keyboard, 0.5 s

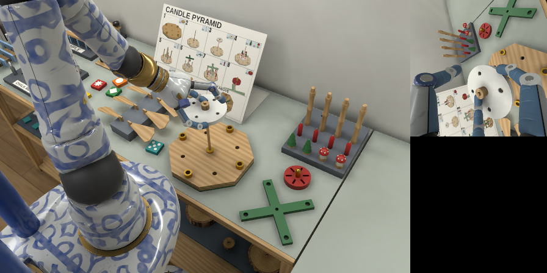R -39 645 716, 71 70 10, -71 70 10, 74, tips 0 -44 147, 39 22 146, -40 22 147. Base. Camera 879, -6 72 69, 100 8 0

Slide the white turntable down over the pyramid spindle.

> f94 w1 x15 index -1 0 0 middle 1 0 -1
